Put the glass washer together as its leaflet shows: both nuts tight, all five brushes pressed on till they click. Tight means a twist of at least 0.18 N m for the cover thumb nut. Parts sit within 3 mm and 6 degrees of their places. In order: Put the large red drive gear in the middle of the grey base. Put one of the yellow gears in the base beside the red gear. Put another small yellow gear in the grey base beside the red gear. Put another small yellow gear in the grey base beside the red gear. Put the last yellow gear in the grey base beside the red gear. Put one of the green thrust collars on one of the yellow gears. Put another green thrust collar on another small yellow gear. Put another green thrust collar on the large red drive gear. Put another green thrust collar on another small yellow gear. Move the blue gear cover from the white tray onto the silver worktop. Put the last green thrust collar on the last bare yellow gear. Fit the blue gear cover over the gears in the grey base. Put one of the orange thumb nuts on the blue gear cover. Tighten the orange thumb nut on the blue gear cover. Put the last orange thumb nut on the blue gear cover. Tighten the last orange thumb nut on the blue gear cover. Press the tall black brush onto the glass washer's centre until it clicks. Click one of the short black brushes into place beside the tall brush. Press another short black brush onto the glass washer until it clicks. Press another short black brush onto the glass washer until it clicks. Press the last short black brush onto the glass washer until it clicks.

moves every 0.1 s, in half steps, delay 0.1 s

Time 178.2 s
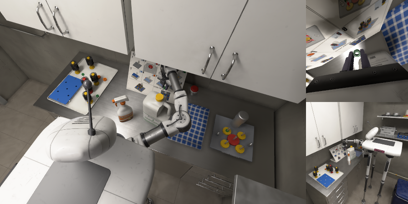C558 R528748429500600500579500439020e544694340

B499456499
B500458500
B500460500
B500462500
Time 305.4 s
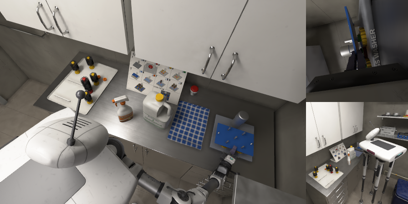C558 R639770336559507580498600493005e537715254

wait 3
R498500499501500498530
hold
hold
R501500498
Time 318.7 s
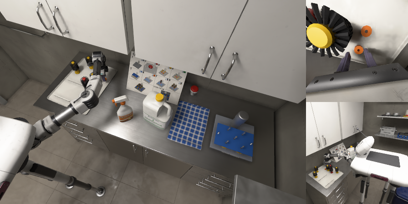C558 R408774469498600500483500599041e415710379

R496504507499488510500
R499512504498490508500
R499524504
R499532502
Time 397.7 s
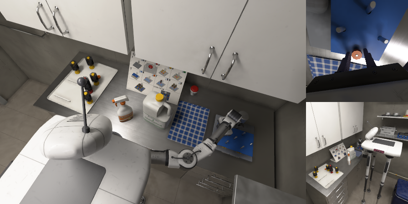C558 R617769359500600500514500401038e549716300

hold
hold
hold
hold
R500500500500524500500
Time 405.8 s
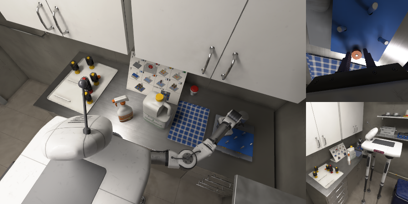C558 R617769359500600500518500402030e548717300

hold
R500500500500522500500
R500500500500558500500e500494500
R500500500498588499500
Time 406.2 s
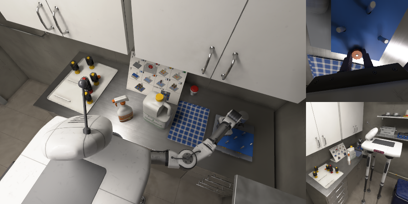C558 R617769359500600500509500400029e548717300

R501500498498600499500
R501500498500584500500
R501500498500552500500
R500500500500498500500
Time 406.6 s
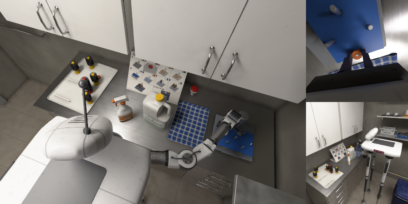C558 R617769359500600500451501413029e548717300

hold
hold
hold
hold
R500500500500508500500
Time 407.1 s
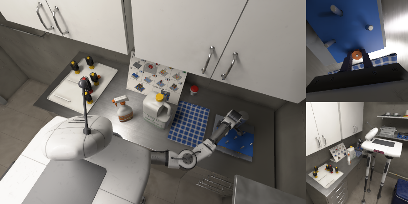C558 R617769359500600500456500410028e549717300

R498500499500516500500
R500500500500524500500
R500500500500494500500
hold
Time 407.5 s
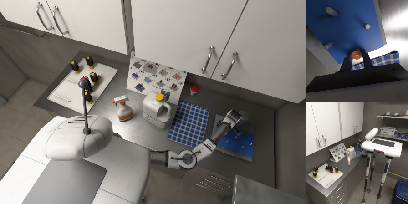C558 R617769359501600500448501414029e548718299

hold
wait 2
R500500500500500500510
hold
hold
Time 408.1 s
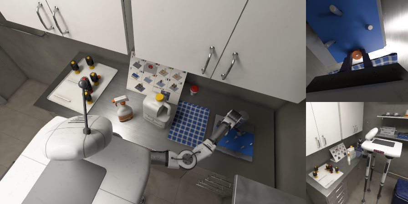C558 R617769359501600500455501411028e549718299

hold
hold
hold
R500500500500480500500
R500500500499448502500
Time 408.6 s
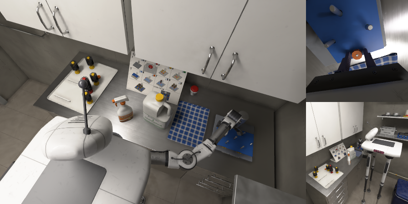C558 R617769359501600500455501411038e548718299

R500500500499422502500e499496504
R500500500500412500500
R500500500500428500500
R500500500500462500500
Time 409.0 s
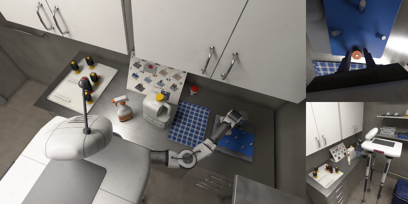C558 R617769359500600500499500400038e549718300

R500500500
hold
R500500500500500500482
hold
hold
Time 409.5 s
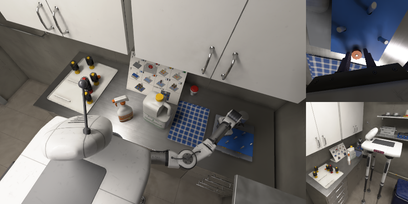C558 R617769359500600500516500401038e549718300

hold
hold
hold
R501500498500504500500
R501500498500510500500
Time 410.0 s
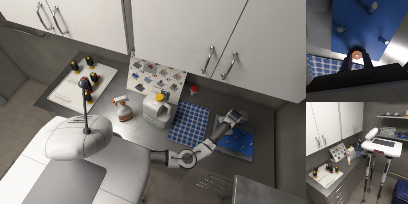C558 R617769359500600500516500401029e549718300

R501500498500522500500
R500500500500538500500
R500500500500542500500e499494498
R500500500500534500500
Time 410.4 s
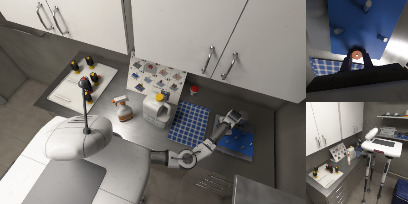C558 R617769359500600500503500400029e549718300

R501500498500522500500
R501500498500518500500
R501500498500518500500
R501500498500518500500
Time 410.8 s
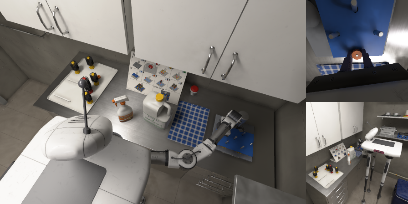C558 R617769359500600500485500401028e549718300

R500500500498514499500
hold
hold
R501500498500500500500
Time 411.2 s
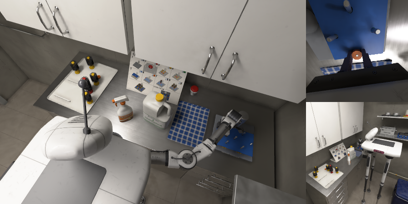C558 R617769359500600500475500403028e549718300

hold
R501500498500502500500
R500500500500508500500
R500500500500516500500
R500500500500520500500
R500500500500522500500
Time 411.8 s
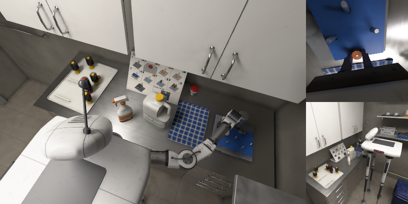C558 R617769359500600500470500405027e549718300

R500500500500498500500
hold
hold
hold
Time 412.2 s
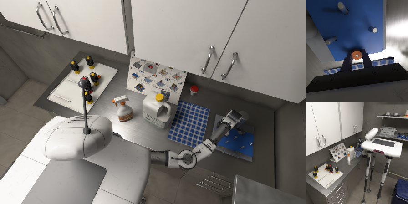C558 R617769359500600500467500406027e549718300

hold
R500500500500498500511
hold
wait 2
R500500500500498500500
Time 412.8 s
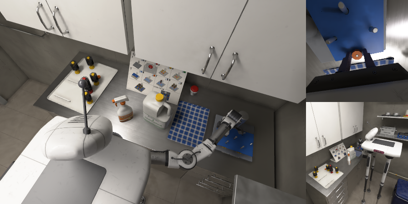C558 R617769359500600500468500405035e549718300

R498500499500472500500
R498500499500438500500
R498500499500416500500e502496501
R500500500500414500500
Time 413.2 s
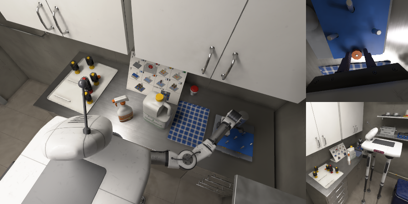C558 R617769359500600500487500401038e549719300

R500500500500438500500
hold
R500500500500494500500
R500500500500500500482
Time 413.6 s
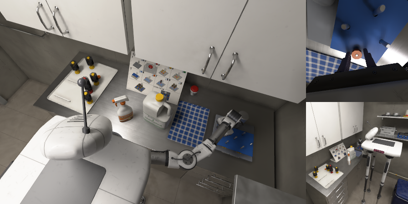C558 R617769359500600500530500404038e549718300

hold
hold
hold
hold
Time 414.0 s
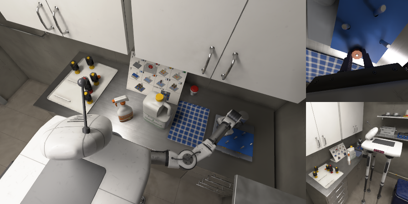C558 R617769359500600500530500405029e549718300

hold
R501500498500504500492
R501500498500534500500
R501500498500574500500e500496500
R500500500500494500500
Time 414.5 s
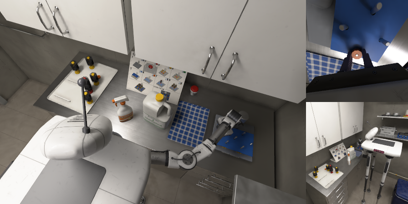C558 R617769359500600500523500403029e549719300

hold
hold
hold
hold
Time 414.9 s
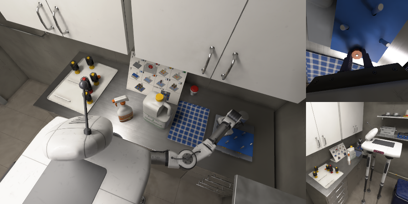C558 R617769359500600500526500403028e549718300

R500500500500508500500
R500500500500516500500
R500500500500522500500
R500500500500496500500
hold
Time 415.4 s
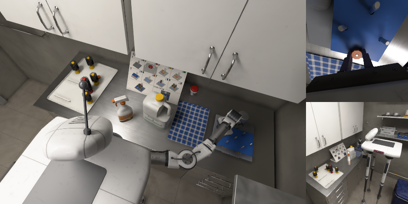C558 R617769359500600500518500402029e549719300

R500500500500490500500
hold
hold
R500500500500498500510
R500500500500498500508
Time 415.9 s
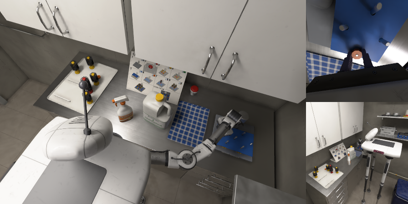C558 R617769359500600500523500403029e549719300

hold
hold
R500500500500494500500
R500500500500480500500
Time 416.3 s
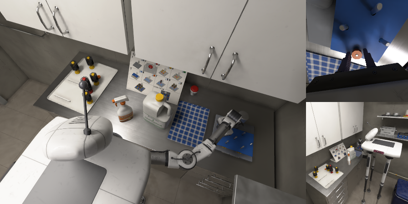C558 R617769359500600500524500403037e549719300

R500500500500472500500
R500500500500480500500
hold
hold
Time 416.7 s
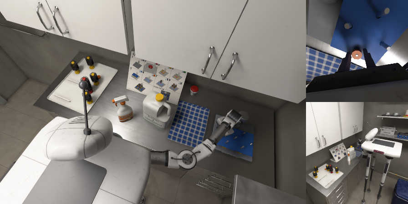C558 R617769359500600500537500407037e549719300

R499500502500500500464
hold
hold
hold
hold
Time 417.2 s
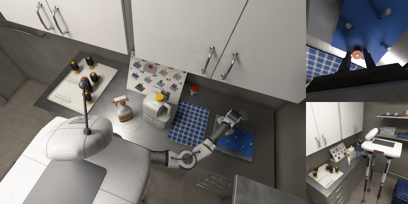C558 R617769359500600500538500407033e549719300

R500500500
R500500500500502500500
R500500500500510500500
R500500500500516500500
R500500500500522500500
